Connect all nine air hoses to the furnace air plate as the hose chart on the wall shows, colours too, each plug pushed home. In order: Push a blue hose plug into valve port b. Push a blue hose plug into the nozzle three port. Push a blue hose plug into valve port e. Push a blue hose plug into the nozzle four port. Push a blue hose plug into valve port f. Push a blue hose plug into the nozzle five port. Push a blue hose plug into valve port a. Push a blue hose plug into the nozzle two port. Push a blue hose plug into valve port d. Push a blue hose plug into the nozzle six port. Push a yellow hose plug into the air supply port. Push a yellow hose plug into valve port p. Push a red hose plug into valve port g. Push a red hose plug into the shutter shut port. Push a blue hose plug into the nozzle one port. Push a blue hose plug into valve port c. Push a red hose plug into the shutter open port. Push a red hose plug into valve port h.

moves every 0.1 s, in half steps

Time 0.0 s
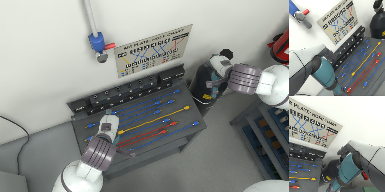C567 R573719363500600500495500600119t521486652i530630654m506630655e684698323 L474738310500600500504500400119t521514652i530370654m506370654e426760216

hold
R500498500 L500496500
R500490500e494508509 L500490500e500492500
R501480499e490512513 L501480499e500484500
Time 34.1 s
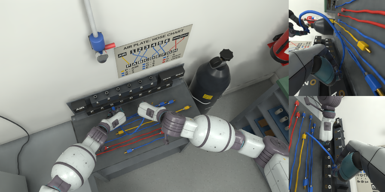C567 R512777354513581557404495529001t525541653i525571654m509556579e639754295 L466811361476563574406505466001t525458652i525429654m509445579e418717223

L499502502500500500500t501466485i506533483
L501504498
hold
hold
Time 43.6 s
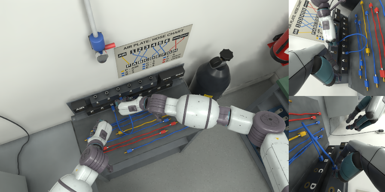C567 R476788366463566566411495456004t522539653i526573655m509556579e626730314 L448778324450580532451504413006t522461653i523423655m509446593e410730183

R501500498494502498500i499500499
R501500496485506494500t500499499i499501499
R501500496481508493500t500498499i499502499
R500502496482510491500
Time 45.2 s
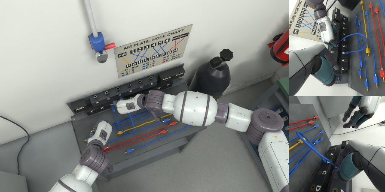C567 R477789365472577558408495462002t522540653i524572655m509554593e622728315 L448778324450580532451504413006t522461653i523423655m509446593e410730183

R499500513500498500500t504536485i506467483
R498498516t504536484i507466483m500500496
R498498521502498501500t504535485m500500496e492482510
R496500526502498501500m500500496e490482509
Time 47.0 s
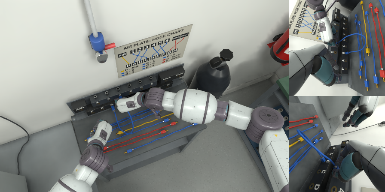C567 R476788366471577557408494460003t523541652i524575655m509554580e622725316 L449778324450580532451504413006t522461653i523423655m509446593e410730183

R507478481t500498500i500500499
R515468474500504500500t500498500 L501500496500498500500
R525466471500508500500i500501499 L504504495500494500500
R531470471500514500500i500502500m500500503 L506510490500490500500
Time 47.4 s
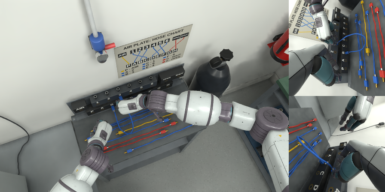C567 R479782361472577558407494463005t523539652i524575654m509554580e627725316 L449778323450580531453505412006t522461653i523423655m509446593e410730183

R536478480501522498500t499500500i500503500m500497505 L508514486500486500500
R540488486503530499500t499500501m500500508 L509518482500480500500
R544496492503536499500m500500506 L510520480500476500500
R547500495504540500500m500500505 L512524477500476500500
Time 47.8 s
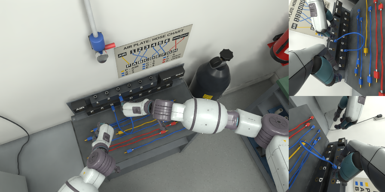C567 R489780358485577562402495482006t522539653i524578654m509553587e634733311 L450782319447581524465505407006t522461653i523423655m509446593e413736183

R548500498504540500500m500500503 L512522477501476503500
R546502497504540500500m500500503 L512524477499474502500
R546502499505540498500 L513524477499474502500
R546506499503540497500m500501502 L513524477500474500500
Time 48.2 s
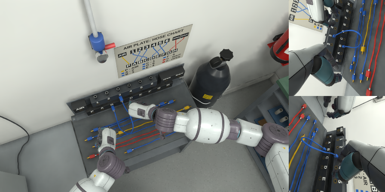C567 R499779358503575566401495510006t522539653i524578654m509553591e636743304 L453787314443581515482505402006t522461653i523423655m509446593e418743183

R544510503503540497500m500501502e495530481 L512526477500474500500
R546520510503540497500e490528481 L512526475499474502500
R547530517505540498500e488530480 L511528472499472502500
R550544525503540497500e487532478 L514530471499472502500
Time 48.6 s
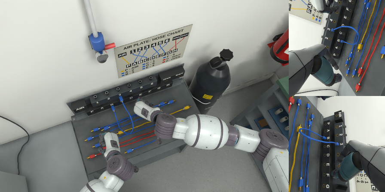C567 R510783360522574564408495538007t522539653i524578654m509554593e635749300 L455793308442581504501505400006t522461653i523423655m509446593e423750184

R550554531503540497500e483532478 L515534469499472502500
R550558537503540497500e480528479 L515532469499472502500
R549560539503540497500 L513534468500472500500
R545562538503538497500 L514538471500474500500
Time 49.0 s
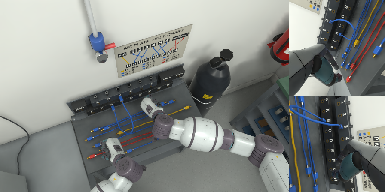C567 R522794367540573555422495563007t522539653i524578654m509554593e632755296 L458799301442581492521505402006t522461653i523423655m509446593e430758185

R540564535503534497500 L512546477499476502500e529530507
R531562530503530497500 L506552490499480502500
R521560523503524497500 L498558506499486502500
R509552516503518499500 L490554526
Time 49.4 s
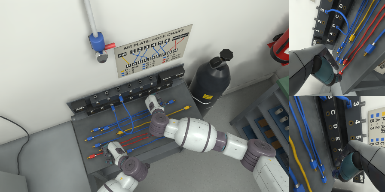C567 R529807373553571546438495578007t522539653i524578654m509554593e626760292 L459810298443581484535505406006t522461653i523423655m509446593e436764186

R501542509501510498500 L482546545500498500500
R498530506501504498500e484502498 L475528561
R497522503500502500500e491500501 L471514572
R499514502 L470504581
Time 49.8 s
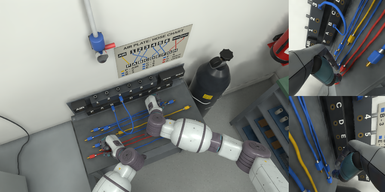C567 R529813375556571544443495582007t522539653i524578654m509554593e622761291 L454817310443581482536505407006t522461653i523423655m509446593e440765194

R500512500 L470502581e509490558
R501508503 L467498582e509486559
R499506502 L467496582e513484559
R500510500 L470500574e515488553
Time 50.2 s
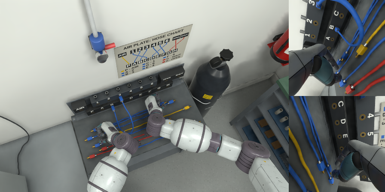C567 R529815375556571543443495582007t522539653i524578654m509554593e622762291 L448817327444581482536504407006t522461653i523423655m509446593e443763207

R499508502 L476498566e514488546
L481500548
L488498534
R500500500 L493498517
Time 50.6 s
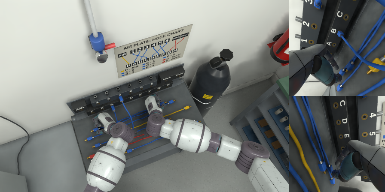C567 R529816375555571543443495582007t522539653i524578654m509554593e622762291 L443817338444581482536505407006t522461653i523423655m509446593e445761215

L498500506
hold
hold
R499502502495506507500 L501506498
